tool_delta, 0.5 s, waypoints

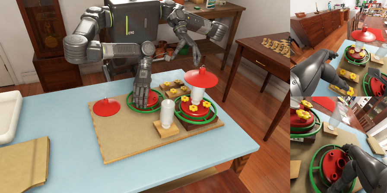R 12 568 728, 4 100 -3, -17 -2 -99, 96, tips 15 -28 114, 21 122 114, 4 122 115, -13 123 112, -28 115 94. L 190 431 846, -27 82 -50, -88 0 47, 96, tips 15 12 123, 21 -106 124, 4 -106 125, -13 -107 122, -28 -104 102. Base. Camera 1405, 1 61 79, 100 -1 0

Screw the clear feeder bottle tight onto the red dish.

R514538413501499485500t499499500i500500500m500500500r500499500l499503497 L500500500 B500499500
